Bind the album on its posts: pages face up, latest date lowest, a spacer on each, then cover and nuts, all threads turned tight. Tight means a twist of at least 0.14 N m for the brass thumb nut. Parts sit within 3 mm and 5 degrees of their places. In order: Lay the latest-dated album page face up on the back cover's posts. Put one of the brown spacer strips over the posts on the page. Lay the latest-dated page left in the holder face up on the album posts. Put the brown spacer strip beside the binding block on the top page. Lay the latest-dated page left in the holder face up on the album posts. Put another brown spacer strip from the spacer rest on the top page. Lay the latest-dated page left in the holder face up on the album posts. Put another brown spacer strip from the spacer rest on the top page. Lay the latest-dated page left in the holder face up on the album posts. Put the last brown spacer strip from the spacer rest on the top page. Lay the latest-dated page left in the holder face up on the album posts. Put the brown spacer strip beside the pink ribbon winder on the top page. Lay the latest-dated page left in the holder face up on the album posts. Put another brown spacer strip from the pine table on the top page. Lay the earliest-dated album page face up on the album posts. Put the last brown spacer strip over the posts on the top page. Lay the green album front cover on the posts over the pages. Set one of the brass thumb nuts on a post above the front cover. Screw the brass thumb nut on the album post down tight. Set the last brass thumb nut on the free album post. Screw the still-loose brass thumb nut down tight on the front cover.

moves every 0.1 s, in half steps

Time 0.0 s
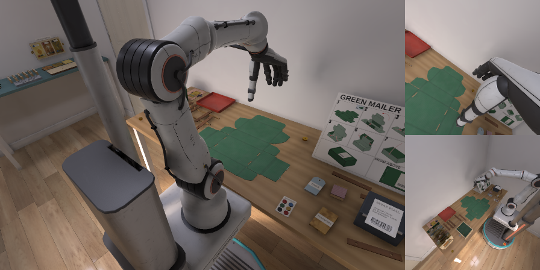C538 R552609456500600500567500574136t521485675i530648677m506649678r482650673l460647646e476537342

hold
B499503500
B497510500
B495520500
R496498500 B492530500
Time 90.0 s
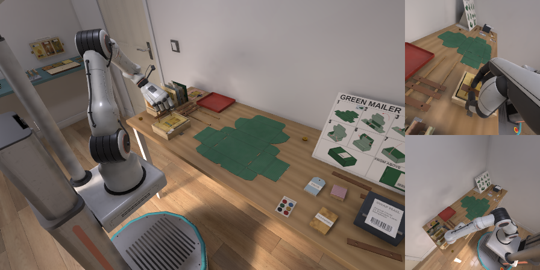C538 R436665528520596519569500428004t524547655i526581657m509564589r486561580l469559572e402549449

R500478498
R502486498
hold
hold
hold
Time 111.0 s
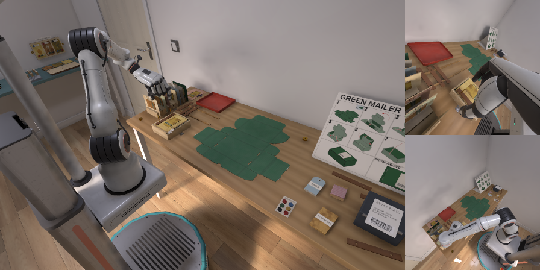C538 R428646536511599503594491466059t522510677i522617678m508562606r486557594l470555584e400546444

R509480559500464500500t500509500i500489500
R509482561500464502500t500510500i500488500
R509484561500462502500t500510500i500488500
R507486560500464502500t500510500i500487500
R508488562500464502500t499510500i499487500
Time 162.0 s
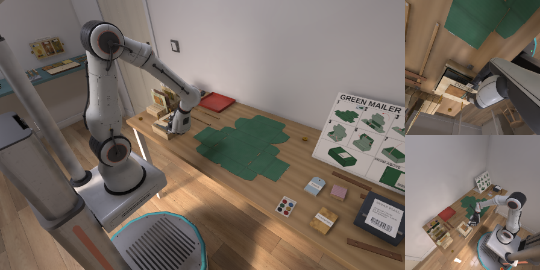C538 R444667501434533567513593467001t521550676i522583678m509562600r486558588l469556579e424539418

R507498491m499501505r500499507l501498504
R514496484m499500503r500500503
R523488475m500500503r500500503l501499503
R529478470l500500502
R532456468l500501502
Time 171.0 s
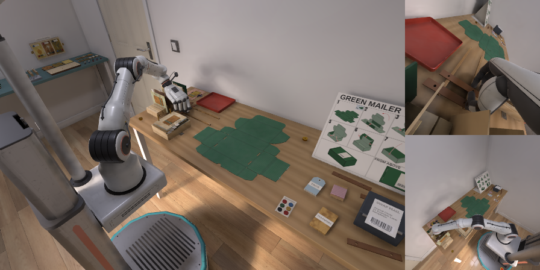C538 R453688555502600498572497431004t524547655i526582656m509562598r486557588l470557579e414584481

R500458498m500500496r500501496l500501497
R500448496m500500496r500501496l500501497
R500462496
Ri502489495m500500496r499501496l500501497
Rm500500496r499501496l500501497
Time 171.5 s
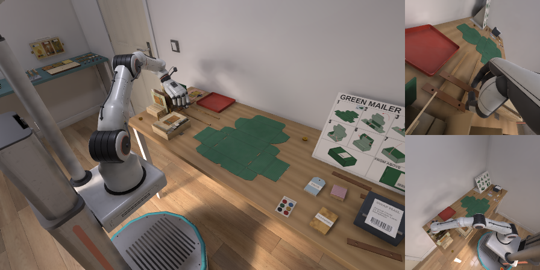C538 R453681555502600498572497431004t524547655i526582657m509562592r486558582l470558575e414580479

hold
Rt502513494m500501498r500502498l500501498
hold
hold
R502496496
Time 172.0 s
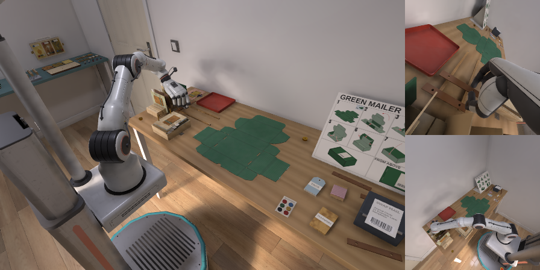C538 R453681555502600498572497431005t524547655i526582657m509563590r486560580l469560572e414580479

hold
hold
hold
R497486494
R495470489
R488446481
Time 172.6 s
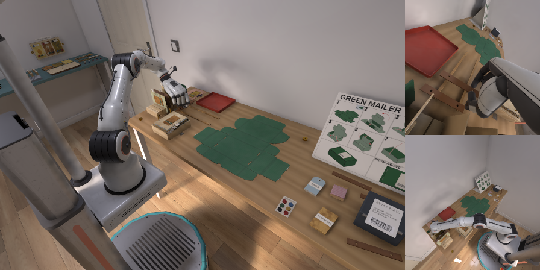C538 R453678554502600498572497431005t524547655i526582657m509563590r486560580l469560572e413577477

R482432472
R475424461502500500500
R468426450
R460434438
R453446431500500500500
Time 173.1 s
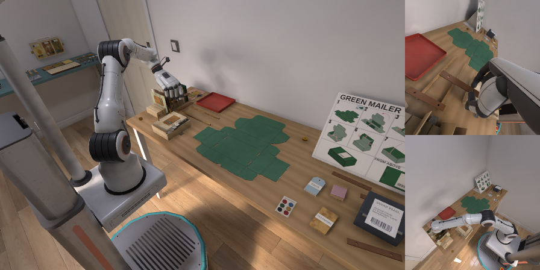C538 R445659543502600500572498431005t524547655i525582657m509563590r486560580l469560572e409561464

R449462426
R446478422500502502500
R446496420
R446512422
R451528429498500500500
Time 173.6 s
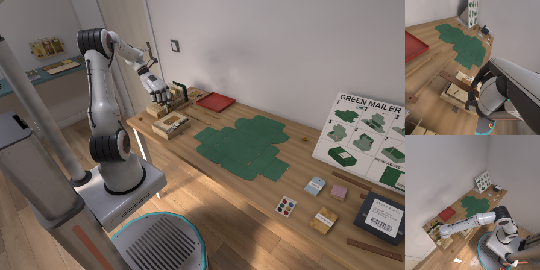C538 R431655523502600502572500430005t524547655i525582657m509563590r486560580l469560572e404547447

R460536440500500500500
R473532459
R485522476
R495512489
hold
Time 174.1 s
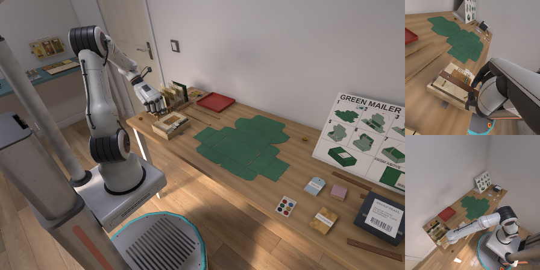C538 R424662514502600502572500430004t524547655i525582657m509563590r486560580l469560572e402545442

R500500498
hold
hold
hold
R498498500
R496500502498502496500
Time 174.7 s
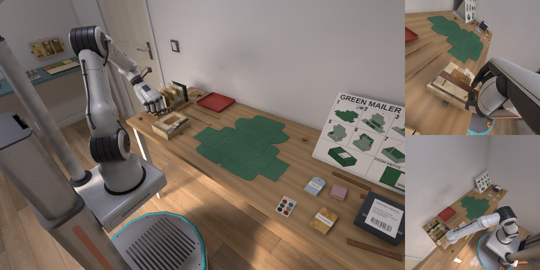C538 R424662514502600501572499430004t524547655i525582657m509563590r486560580l469560572e402545443

R493504507495504493500
R491506507495502493500
R493506507497502494500
R495506505
R498506502
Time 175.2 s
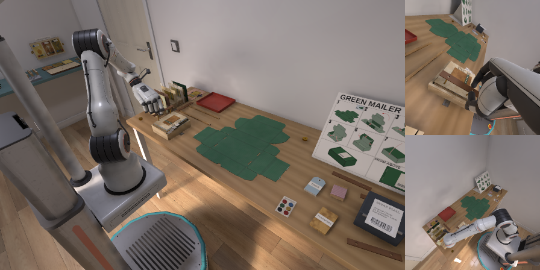C538 R422665516507600498570494429004t524547655i525582657m509563590r486560580l469560572e400548448

R502504498
R503504494
R503506494
R503506496
R502506496
